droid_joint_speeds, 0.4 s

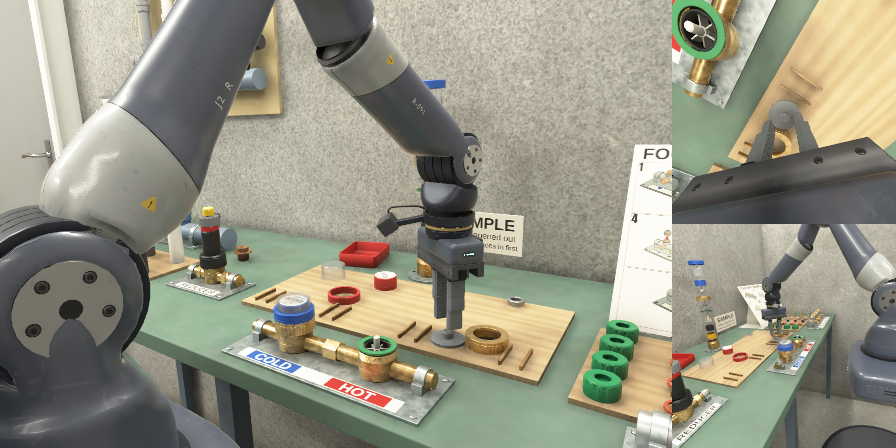R joints 15 44 85 0 52 26, 520 -120 48, 0 0 -100, 65 76 0, 30. Torso joints 466. Base. Camera -89 -372 340, 79 57 -23, 58 -81 -4

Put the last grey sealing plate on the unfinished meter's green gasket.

[0.00, 0.09, 0.01, 0.00, -0.10, 0.00, 0.73, 0.000, 0.000, 0.000, 0.000]
